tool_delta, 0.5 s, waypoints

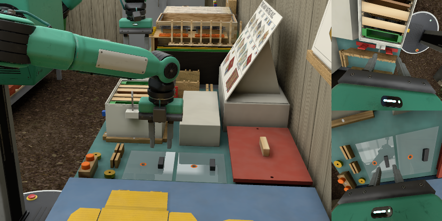R -13 492 1026, -1 100 1, 100 1 -9, 34. L -100 361 1475, 1 100 -1, -100 1 8, 55. Base. Camera 1344, 0 36 93, 100 0 0

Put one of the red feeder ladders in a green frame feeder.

R500500500500500500500 L465520574499499500501 B500500500
